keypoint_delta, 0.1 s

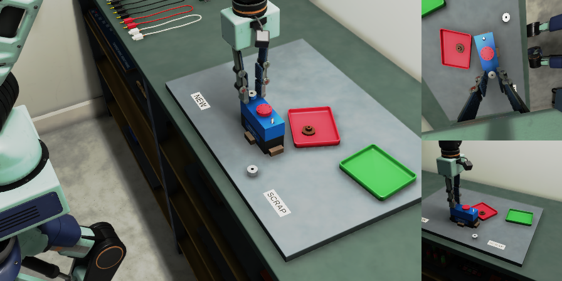R 37 650 870, 0 100 0, -89 0 -46, 26. Base. Camera 761, -5 67 74, 100 7 0

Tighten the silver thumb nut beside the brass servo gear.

R500500500485500517515500483 B500500500
